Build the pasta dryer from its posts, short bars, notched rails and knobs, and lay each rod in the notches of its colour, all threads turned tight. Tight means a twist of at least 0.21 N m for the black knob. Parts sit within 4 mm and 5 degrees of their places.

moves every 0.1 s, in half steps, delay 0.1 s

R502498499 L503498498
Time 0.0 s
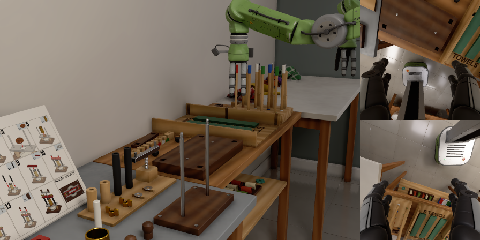C515 R670570696500600500486500401126t518426647i518574647m482574647r482426647e683530624 L549570612500600500514500599126t518574647i518426647m482426647r482574647e611520568

L506498482
L509496460500496503500
R502498496 L515498432500494503500
L519496411500494503500
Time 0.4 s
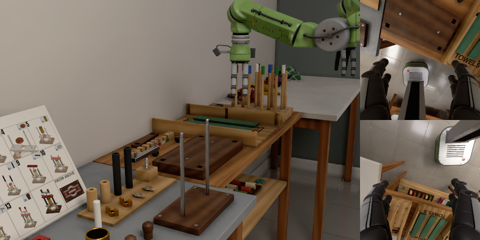C515 R670570697500600500486500401126t518426647i518574647m482574647r482426647e683530624 L550569607499600500513500599126t518574647i518426647m482426647r482574647e612523565

L522496399500492503500
L522494393498490504500
L524496392497492502500
L524496392497492502500
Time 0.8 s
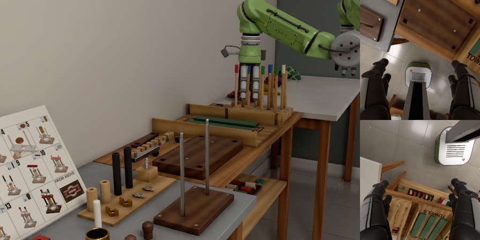C515 R670569696500600500486500401126t518426647i518574647m482574647r482426647e683530624 L554569586496600500507501600126t518574647i518426647m482426647r482574647e619532554

L525494390498486501500
L525494390498480501500
L524494389498472501500
L524494389498468501500
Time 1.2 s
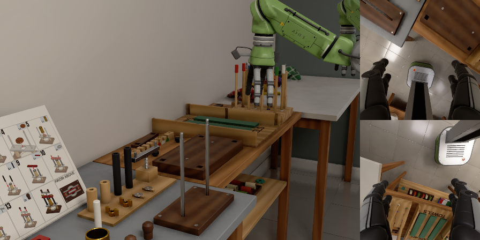C515 R670570696500600500486500401126t518426647i518574647m482574647r482426647e683530624 L559568563494600499496501600126t518574647i518426647m482426647r482574647e628536542

L525492390498466501500
L527492392500464503500
L527492389500464503500
L527492392501464502500
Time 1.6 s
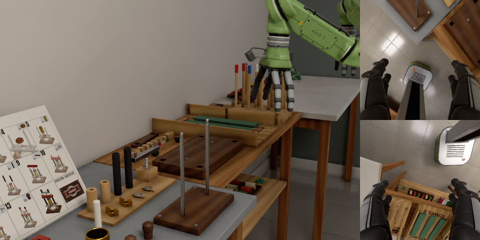C515 R670569696500600500486500401126t518426647i518574647m482574647r482426647e683530624 L564566540492600498471500596126t518574647i518426647m482426647r482574647e636537532

L527492392501464502500
L528492391500464500500
L528492391500464500500
L530490392503462500500
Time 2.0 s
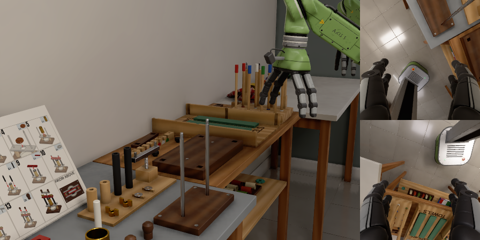C515 R670569696500600500486500401126t518426647i518574647m482574647r482426647e683530624 L569564518492600497447498585126t518574647i518426647m482426647r482574647e643536525

L531490394503464500500
L532492393502464499500
L532490393500466500500
L534490394500466500500
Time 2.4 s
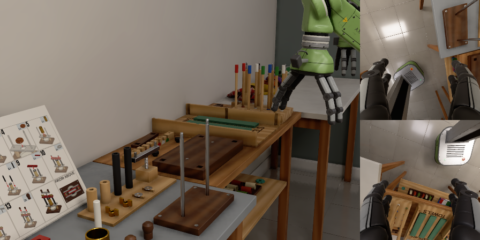C515 R670569696500600500486500401126t518426647i518574647m482574647r482426647e683530624 L575562495492600498427496568126t518574647i518426647m482426647r482574647e645534520

L535488396502468499500
L536488397502468499500
L539486398502468499500
L540486396502470499500
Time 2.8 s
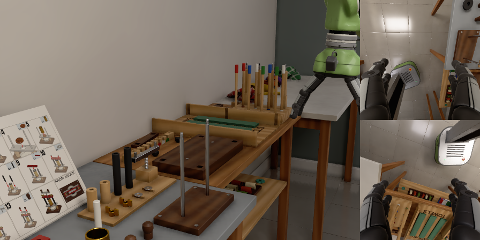C515 R670569696500600500486500401126t518426647i518574647m482574647r482426647e683530624 L582560473493600498413495548126t518574647i518426647m482426647r482574647e645531513

L542482398500472497500
L544480401500472497500
L545478403500474497500
L547476404502476496500
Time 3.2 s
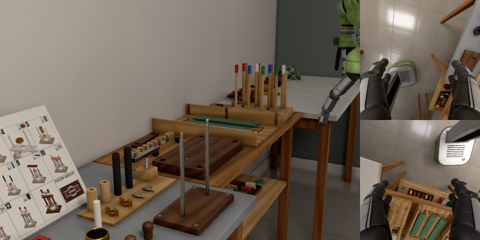C515 R670569696500600500486500401126t518426647i518574647m482574647r482426647e683530624 L591557452495600499404496529126t518574647i518426647m482426647r482574647e644526504

L548474406502476496500
L549472407500478497500
L549472410499480496500
L547474417499482496500
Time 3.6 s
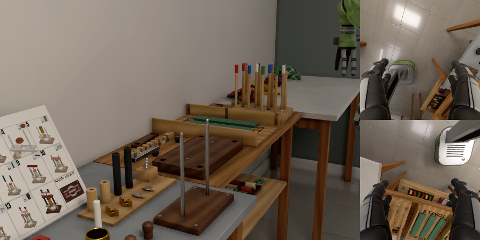C515 R670569696500600500486500401126t518426647i518574647m482574647r482426647e683530624 L601552431498600500401498512126t518574647i518426647m482426647r482574647e643518492

L539478431499486498500
L530482448499490498500
L519488469
L508492488
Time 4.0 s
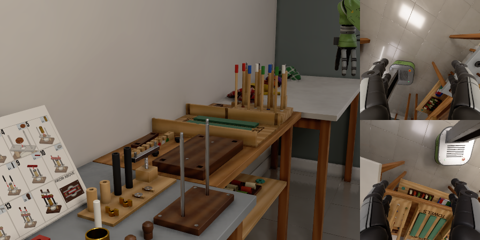C515 R670569696500600500486500401126t518426647i518574647m482574647r482426647e683530624 L608548417500600501400500503126t518574647i518426647m482426647r482574647e643512481

hold
hold
hold
hold
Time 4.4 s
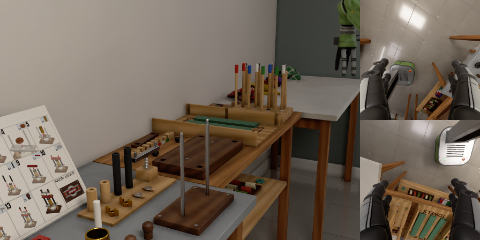C515 R670569696500600500486500401126t518426647i518574647m482574647r482426647e683530624 L609547417500600500400500503126t518574647i518426647m482426647r482574647e643512480

hold
L502498503
hold
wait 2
B503501497
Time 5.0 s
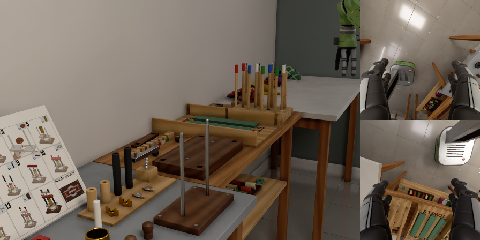C515 R670569696500600500486500401126t518426647i518574647m482574647r482426647e683530624 L609547417500600500400500503126t518574647i518426647m482426647r482574647e643512480

B511503489
B523506478
B535509468
B544511460
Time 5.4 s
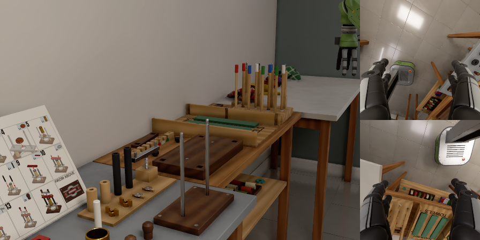C515 R671569696499600500481500402126t518426647i518574647m482574647r482426647e680530624 L598546420499600500400499507126t518574647i518426647m482426647r482574647e636512481

B550512453
B555513448
B557514447
B555513448
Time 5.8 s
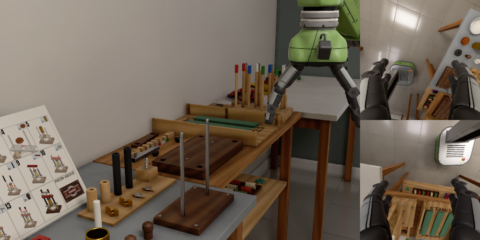C515 R664569697500600500468500405126t518426647i518574647m482574647r482426647e666530624 L552547434500600500402500521126t518574647i518426647m482426647r482574647e603512489

B552512451
B546510457
B538509464
B527507474
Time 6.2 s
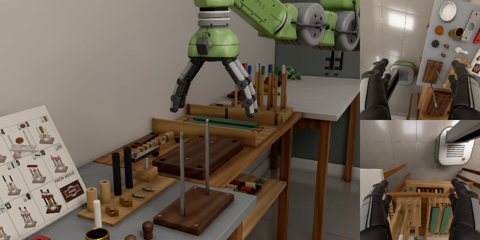C515 R659569699500600500455500411126t518426647i518574647m482574647r482426647e651530627 L513547454500600500406500535126t518574647i518426647m482426647r482574647e569512502

B515505485
hold
hold
hold
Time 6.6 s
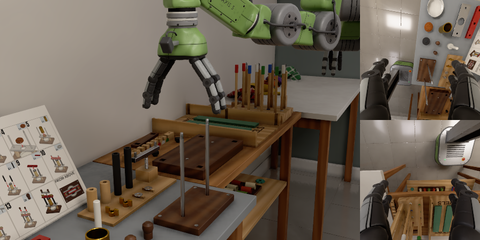C515 R658569700500600500452500413126t518426647i518574647m482574647r482426647e646530628 L503547460500600500408500538126t518574647i518426647m482426647r482574647e558512507

hold
hold
hold
hold
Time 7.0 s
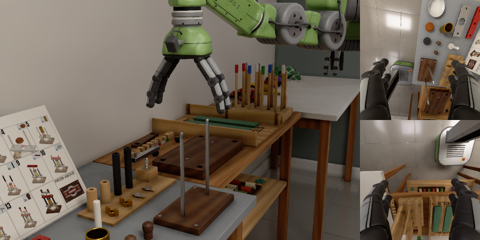C515 R659569699500600500452500412126t518426647i518574647m482574647r482426647e646530628 L504547460500600500408500538126t518574647i518426647m482426647r482574647e558512507

L503498500
hold
hold
R497492512505494503500t500502500i500499500m500499500r500501500
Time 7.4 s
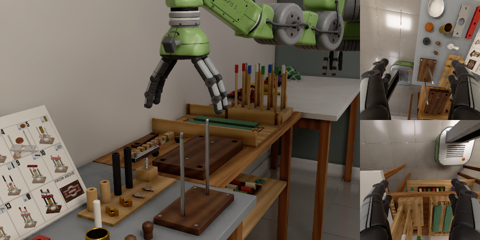C515 R659569699500600500452500412126t518426647i518574647m482574647r482426647e646530628 L503547460500600500408500538126t518574647i518426647m482426647r482574647e558512507

R488484527511488507500t500505501i500493502m500493502r500507502e502514512 Le500498500
R485480532513484507500t500516505i500476506m500476506r500524506
R485480532515482506500t500503499i500497499m500497499r500503499
R485478532515482506500t500500498i500502497m500502497r500498497
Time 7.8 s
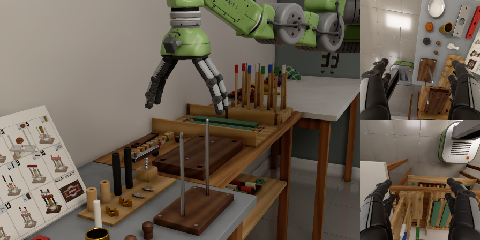C515 R656566705496600507460505409108t518436650i518560650m482560650r482440650e646532630 L503547460500600500408500538126t518574647i518426647m482426647r482574647e558512507

R488480533512482506500i500507496m500507496r500493496
R486480531512480506500t500502499i500500498m500500498r500500498 L503498500
R486480531514478504500t500506501i500492501m500492501r500508501
R486480531512478503500t500518502i500474502m500474502r500526502
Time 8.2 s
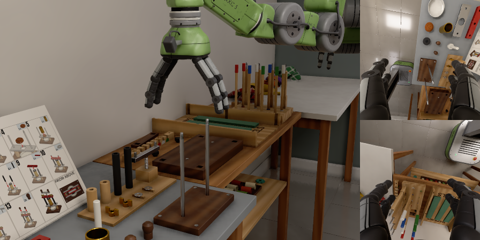C515 R653562711491598516473513405113t518435647i518564647m482564647r482436647e647533633 L503547460500600500408500538126t518574647i518426647m482426647r482574647e558512507

R485480530511478504500t500505500i500497500m500497500r500503500
R485480530510478503500t500499499i500502499m500502499r500498499
R485480530511478501500t500495498i500506498m500506498r500494498
R484480528508478501500t500501499
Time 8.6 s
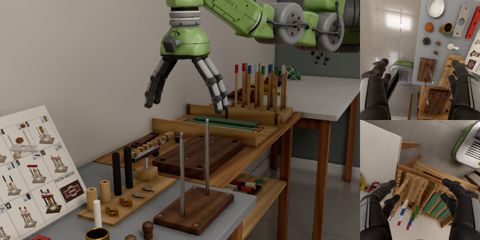C515 R649557718486597521488520403098t518442647i518556647m482556647r482444647e647533637 L503547460500600500408500538126t518574647i518426647m482426647r482574647e558512507

R483480526508476501500t500505500i500495500m500495500r500505500
R483480526507476499500t500517501i500478500m500478500r500522500
R483480526506476498500t500506500i500496500m500496500r500504500
R480480526504476499500i500501499m500501499r500499499
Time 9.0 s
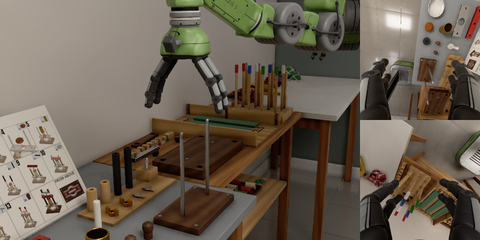C515 R645553724482596524505525403076t518452647i518544647m482544647r482456647e648531642 L503547460500600500408500538126t518574647i518426647m482426647r482574647e558512507

R479482525504476499500i500504499m500504499r500496499
R479484525503474498500t500501500
R480486526502474496500t500503500i500493500m500493500r500507500
R480486526500476497500t500515499i500478498m500478498r500522498
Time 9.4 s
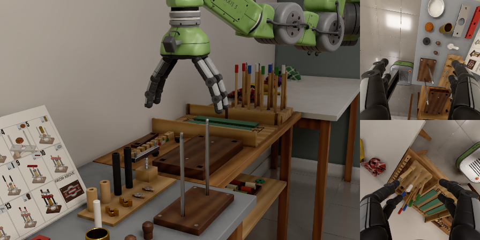C515 R639549729480595522524527407080t518451647i518547646m482547646r482453646e647528647 L503547460500600500408500538126t518574647i518426647m482426647r482574647e558512507

R478486527500476497500t500505500i500496500m500496500r500504500
R478486527498474497500t500502500i500502500m500502500r500498500e495484542 Le500498500
R478488527496474495500t500501500i500503501m500503501r500497501
R480490529496476495500
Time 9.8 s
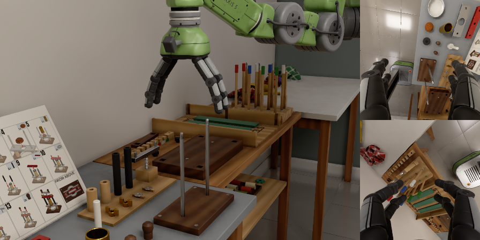C515 R634547734479596517542525412065t518458647i518540646m482540646r482460646e647523655 L503547460500600500408500538126t518574647i518426647m482426647r482574647e558511507

R480490529495476497500t500502500
R480492529495476497500t500501500
R480496529495476497500t500507500i500490499m500490499r500510499
R480500529493476498500t500502500i500498500m500498500r500502500
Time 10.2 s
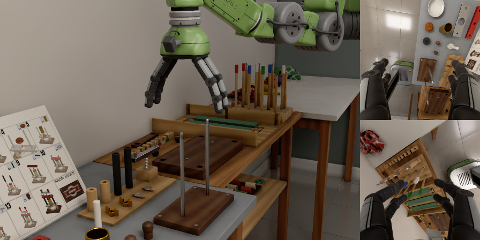C515 R629545741480598509557519420060t518461646i518537647m482537647r482463647e645517664 L503547460500600500408500538126t518574647i518426647m482426647r482574647e558511507

R480502529492476496500t500505500i500495500m500495500r500505500
R482508529492476496500t500504500i500496500m500496500r500504500
R484512528490476497500t500511498i500485497m500485497r500515497
R486518527489478499500t500502500i500499500m500499500r500501500
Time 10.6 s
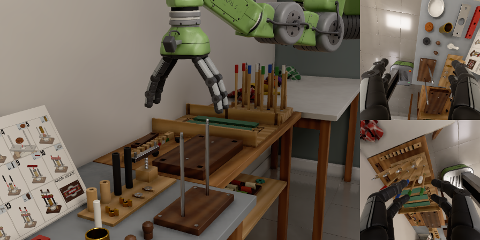C515 R625547746482598499571512431046t518468646i518530646m482530646r482470646e643511674 L503547460500600500408500538126t518574647i518426647m482426647r482574647e558511507

R487522526489478499500t500504501i500498501m500497501r500503501
R491528520489478499500t500501501i500498501m500498501r500502501
R494530518489478499500t500510498i500486497m500486497r500514497
R496532514489478499500t500504500i500497500m500497500r500503500
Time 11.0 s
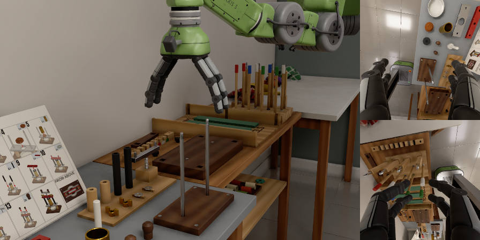C515 R622552751484598486582505443035t518473647i518524646m482524646r482476646e640506684 L503547460500600500408500538126t518574647i518426647m482426647r482574647e558511507

R497534510489480499500t500505499i500495499m500495499r500505499
R499536506492488499500t500509498i500489497m500489497r500511497
R501534502497494500500t500500501i500502501m500503501r500497501
R502522499500498500500r500494502
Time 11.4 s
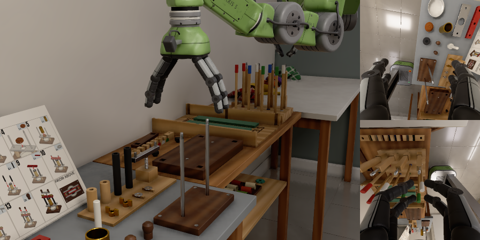C515 R621559753487596477588500453015t518483645i518514644m482514644r482486644e639504691 L503547460500600500408500538126t518574647i518426647m482426647r482574647e558511507

R502510499
Ri500504501
hold
hold
hold
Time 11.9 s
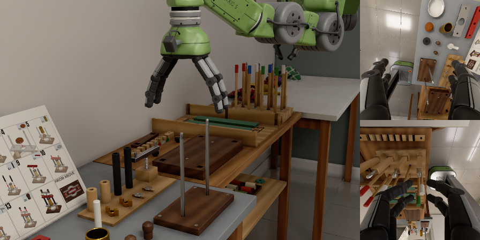C515 R621562753488597477589500453028t518478647i518522647m482522646r482478647e639506691 L503547460500600500408500538126t518574647i518426647m482426647r482574647e558511507

hold
hold
hold
R503498498
hold
R503498498
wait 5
R502518499
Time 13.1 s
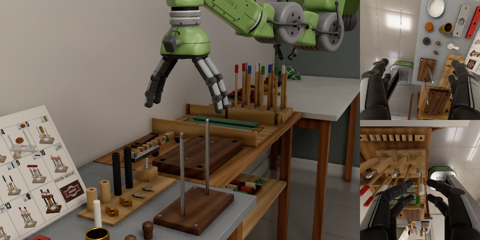C515 R621561753487597477588500453028t518478647i518522647m482522646r482478647e639506691 L503547460500600500408500538126t518574647i518426647m482426647r482574647e558511507

R500538500
R499556498
R498562501
R500560500502500499500
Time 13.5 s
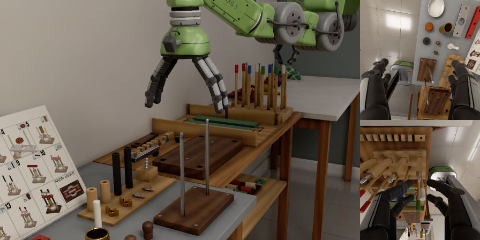C515 R621568753487596477589500453028t518478647i518522647m482522646r482478647e639510691 L503547460500600500408500538126t518574647i518426647m482426647r482574647e558511507

R502548499
R502536499500500500500
R502528499
R502514499
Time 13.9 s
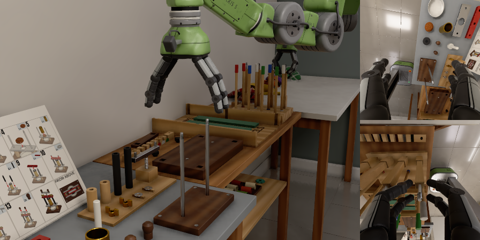C515 R621580753488596477589500454028t518478647i518522647m482522646r482478647e638516691 L503547460500600500408500538126t518574647i518426647m482426647r482574647e558511507

hold
hold
Rt500504500i500497500m500498500r500503500
R502500499t500506500i500495500m500496500r500505500
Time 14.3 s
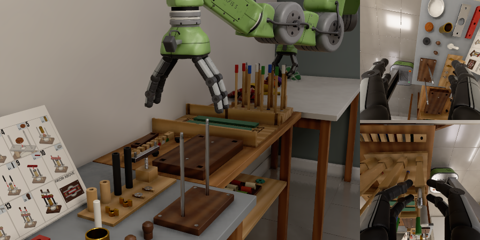C515 R621582753488597477589500454027t518478647i518522647m482522646r482478647e638517691 L503547460500600500408500538126t518574647i518426647m482426647r482574647e558511507

Rt500506500m500495500
Rt500506500i500495500m500495500r500505500
Rt500506500i500495500m500495500r500505500
Rt500501499i500499500m500495500r500505500
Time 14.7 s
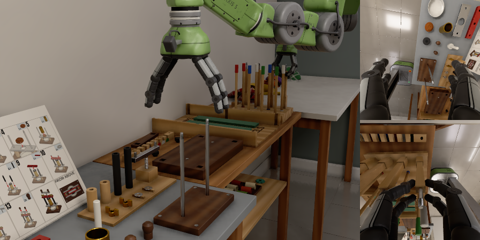C515 R621582753488597477589500454016t518485647i518517647m482517646r482483647e638518691 L503547460500600500408500538126t518574647i518426647m482426647r482574647e558511507

Rt500500499m500495500r500505500
Ri500500499m500495500r500505500
Rm500495500r500505500
Rm500495500r500505500
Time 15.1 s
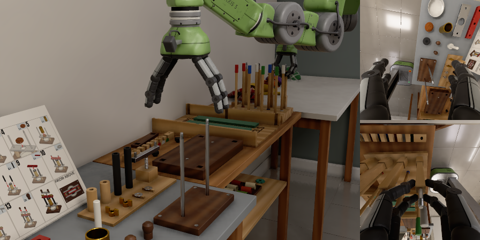C515 R621582753488597477589500454016t518485647i518517647m482512647r482489647e638518691 L503547460500600500408500538126t518574647i518426647m482426647r482574647e558511507

Rm500495500r500505500
Rm500497500r500502500
Rt500512495i500483493m500485492r500516491
Rt500523489i500468484m500470481r500530480
Rt500530483i500459474m500462470r500539470
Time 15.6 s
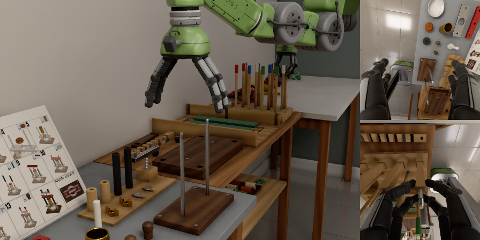C515 R621582753488597477589500454014t518486646i518516646m482506646r482494646e638518691 L503547460500600500408500538126t518574647i518426647m482426647r482574647e558511507

Rm500463471r500537471
Rr500538471
Rt500528483m500463472
hold
R502494499
R502472499
R502448499
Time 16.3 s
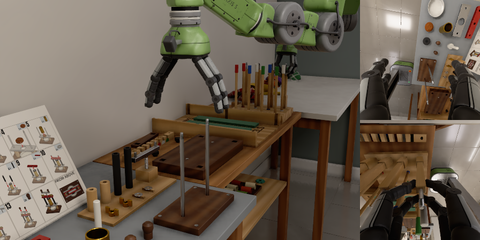C515 R621581753488597477589500454011t518488646i518515646m482505645r482496645e638517691 L503547460500600500408500538126t518574647i518426647m482426647r482574647e558511507

R502426499
R502416499502500499500
R495418509506498495500
R483426521511494491500
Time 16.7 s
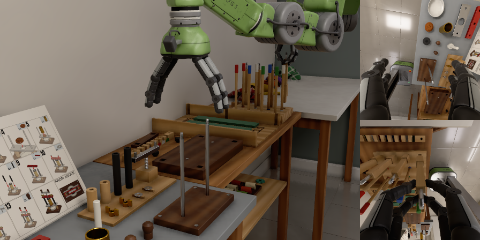C515 R621566754489597478589500454011t518488646i518515646m482505645r482496645e638510691 L503547460500600500408500538126t518574647i518426647m482426647r482574647e558511507

R466426532518492488500
R452422536524492486500
R438416534527494486500
R430414527526494487500
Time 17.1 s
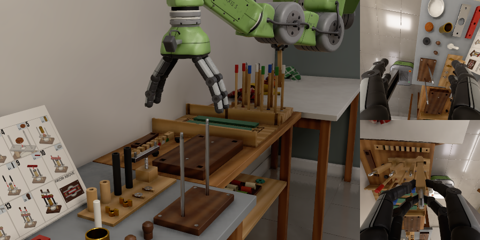C515 R613550761498600492591498458011t518488646i518515646m482505645r482496645e632502692 L503547460500600500408500538126t518574647i518426647m482426647r482574647e558511507

R421420517524496491500
R414426504522498493500
R409434491519498495500
R404442479514498499500
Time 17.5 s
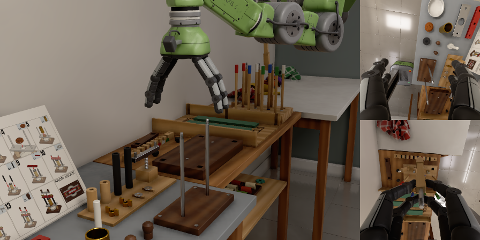C515 R595534764506599509592498460011t518488646i518515646m482505645r482496645e622495691 L503547460500600500408500538126t518574647i518426647m482426647r482574647e558511507

R401454469511500501500
R402462460510502503500
R405474451505504503500
R407480444502504506500
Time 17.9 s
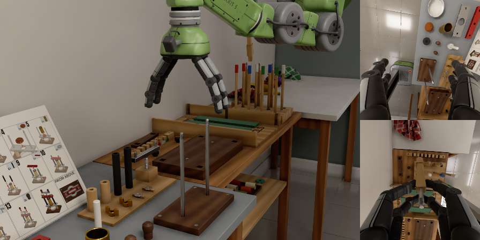C515 R574524758505598517592502460011t518488646i518515646m482505645r482496645e611491687 L503547460500600500408500538126t518574647i518426647m482426647r482574647e558511507

R409490437499504506500
R413498432497504505500
R416504426494504505500
R421508422492504503500
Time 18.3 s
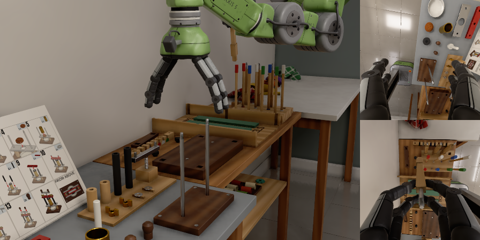C515 R554523744502599516590505457011t518488646i518515646m482505645r482496645e601490681 L503547460500600500408500538126t518574647i518426647m482426647r482574647e558511507

R425512419492504503500
R430516415492504503500
R435520411490506503500
R439522410488506502500
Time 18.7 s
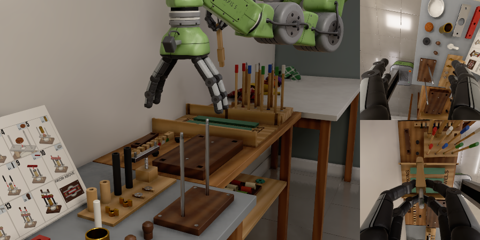C515 R538526726501599510588504454011t518488646i518515646m482505645r482496645e593491674 L503547460500600500408500538126t518574647i518426647m482426647r482574647e558511507

R444524409490504500500
R448526406490504500500e473506463
R451528403489504499500e477502462
R456528402489504499500e476506463
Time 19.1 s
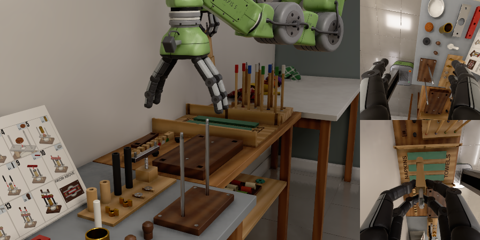C515 R525532706501600503587500450011t518488646i518515646m482505645r482496645e587493667 L503547460500600500408500538126t518574647i518426647m482426647r482574647e558511507

R462532400489504499500e479514461
R466532399489504499500e481518459
R470530398490504497500e482514458
R472532397492504496500
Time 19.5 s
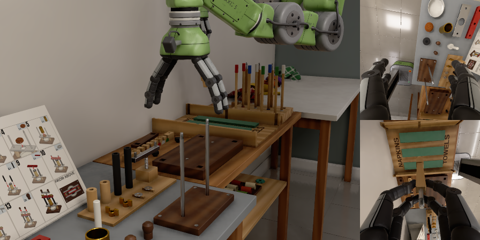C515 R516539685503600495585495448011t518488646i518515646m482505645r482496645e583495658 L503547460500600500408500538126t518574647i518426647m482426647r482574647e558511507

R476532396492504496500
R481532395492502496500
R485532394492502496500e491518456
R490534393492502496500e494518454
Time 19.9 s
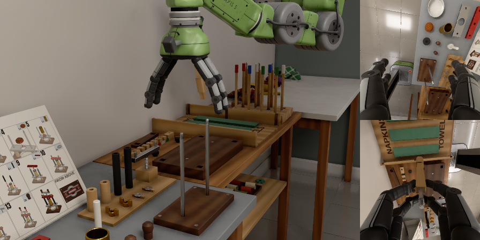C515 R510546662506599490584489446011t518488646i518515646m482505645r482496645e580500649 L503547460500600500408500538126t518574647i518426647m482426647r482574647e558511507

R492532394493502498500
R497534393
R500532393496500498500
R504534392
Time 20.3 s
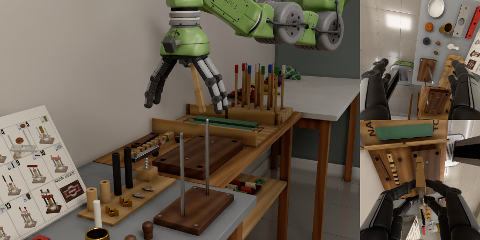C515 R508554639508599486583486446011t518488646i518515646m482505645r482496645e579505639 L503547460500600500408500538126t518574647i518426647m482426647r482574647e558511507

R504532392496500501500
R507532393497498502500
R510528390497498505500
R513526390498498507500
